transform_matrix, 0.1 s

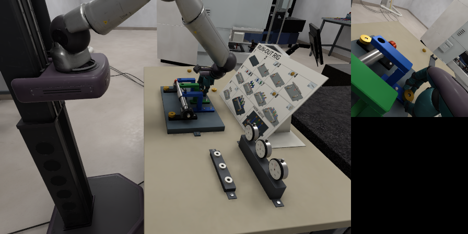R 577 84 910, -1 14 -99, -3 99 14, 18, tips 10 34 122, 26 64 125, 5 68 126, -10 41 58, -19 35 60. Base. Camera 240 -740 1331, 20 81 -55, 98 -22 4
matrix: -1.000 -0.029 -0.010 0.577 -0.030 0.989 0.142 0.084 0.006 0.142 -0.990 0.910; gripper: 0.018; thumb: 0.010 0.034 0.122; index: 0.026 0.064 0.125; middle: 0.005 0.068 0.126; ring: -0.010 0.041 0.058; little: -0.019 0.035 0.060
base: 0.000 0.000 0.000

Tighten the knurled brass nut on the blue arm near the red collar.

matrix: -0.991 0.129 0.020 0.579 0.131 0.982 0.136 0.077 -0.002 0.138 -0.990 0.910; gripper: 0.002; thumb: 0.018 0.057 0.112; index: 0.022 0.048 0.119; middle: 0.005 0.049 0.118; ring: -0.010 0.041 0.059; little: -0.018 0.035 0.061
